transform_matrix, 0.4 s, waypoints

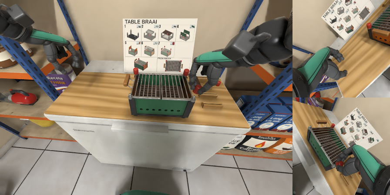R 437 -121 178, 2 3 -100, 87 49 4, 12, tips 16 30 124, 24 54 125, 7 59 126, -10 42 56, -22 41 51. L 497 325 194, -1 0 -100, -96 27 1, 36, tips 15 -21 125, 24 -72 125, 6 -73 126, -10 -40 66, -22 -39 60. Base. Head 5 36. Camera 162 8 402, 69 8 -72, 9 -100 -2
right matrix: -0.494 0.869 0.022 0.437 0.869 0.493 0.034 -0.121 0.019 0.036 -0.999 0.178; gripper: 0.012; thumb: 0.016 0.030 0.124; index: 0.024 0.054 0.125; middle: 0.007 0.059 0.126; ring: -0.010 0.042 0.056; little: -0.022 0.041 0.051
left matrix: -0.265 -0.964 -0.011 0.497 -0.964 0.266 -0.004 0.325 0.006 0.009 -1.000 0.194; gripper: 0.036; thumb: 0.015 -0.021 0.125; index: 0.024 -0.072 0.125; middle: 0.006 -0.073 0.126; ring: -0.010 -0.040 0.066; little: -0.022 -0.039 0.060
base: 0.000 0.000 0.000
head: 0.094 0.625

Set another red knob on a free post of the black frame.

right matrix: -0.501 0.865 0.013 0.433 0.865 0.501 0.033 -0.123 0.023 0.028 -0.999 0.172; gripper: 0.000; thumb: 0.016 0.045 0.120; index: 0.023 0.050 0.124; middle: 0.006 0.048 0.121; ring: -0.010 0.043 0.055; little: -0.021 0.041 0.051
left matrix: -0.265 -0.964 -0.011 0.497 -0.964 0.265 -0.003 0.326 0.006 0.009 -1.000 0.194; ring: -0.010 -0.040 0.065; little: -0.021 -0.039 0.060
